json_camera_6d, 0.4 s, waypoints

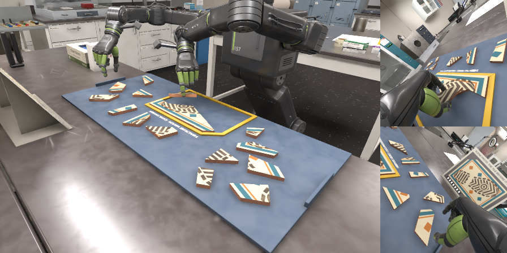R -317 -220 1013, -3 87 48, -36 44 -82, 33, tips 15 13 125, 15 80 125, 6 43 74, -10 40 66, -21 39 60. L -24 -121 895, 4 96 26, -4 -26 96, 15, tips 16 -26 124, 15 -67 125, 6 -45 63, -10 -43 56, -22 -42 51. Base. Camera 399, 2 -87 -49
{"right": {"position": [-0.317, -0.220, 1.013], "rotation": [0.932, 0.200, -0.303, -0.362, 0.443, -0.820], "gripper": 0.033, "thumb": [0.015, 0.013, 0.125], "index": [0.015, 0.080, 0.125], "middle": [0.006, 0.043, 0.074], "ring": [-0.010, 0.040, 0.066], "little": [-0.021, 0.039, 0.060]}, "left": {"position": [-0.024, -0.121, 0.895], "rotation": [-0.999, 0.049, -0.024, -0.036, -0.261, 0.965], "gripper": 0.015, "thumb": [0.016, -0.026, 0.124], "index": [0.015, -0.067, 0.125], "middle": [0.006, -0.045, 0.063], "ring": [-0.010, -0.043, 0.056], "little": [-0.022, -0.042, 0.051]}, "base": [0.000, 0.000, 0.000]}

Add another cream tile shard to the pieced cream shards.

{"right": {"position": [-0.316, -0.221, 1.013], "rotation": [0.932, 0.200, -0.303, -0.362, 0.442, -0.821], "gripper": 0.034, "thumb": [0.015, 0.013, 0.125], "index": [0.015, 0.080, 0.125], "middle": [0.006, 0.043, 0.073], "ring": [-0.010, 0.039, 0.066], "little": [-0.021, 0.039, 0.060]}, "left": {"position": [-0.035, -0.115, 0.911], "rotation": [-0.999, 0.039, -0.020, -0.029, -0.262, 0.965], "gripper": 0.000, "thumb": [0.016, -0.037, 0.121], "index": [0.017, -0.057, 0.122], "middle": [0.006, -0.045, 0.063], "ring": [-0.010, -0.043, 0.056], "little": [-0.021, -0.042, 0.051]}, "base": [0.000, 0.000, 0.000]}
